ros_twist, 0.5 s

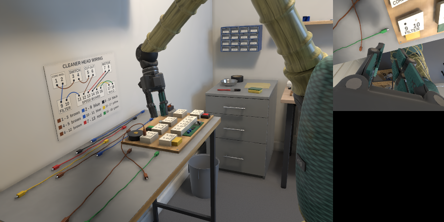R 622 -300 168, -17 30 -94, -87 -49 0, 30. Camera 500 701 499, 9 -95 -31, -100 -7 -6

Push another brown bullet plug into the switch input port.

twist: {linear: {x: -0.078, y: 0.091, z: -0.001}, angular: {x: 0.14, y: 0.05, z: -0.90}}
gripper: {position: 0.030}
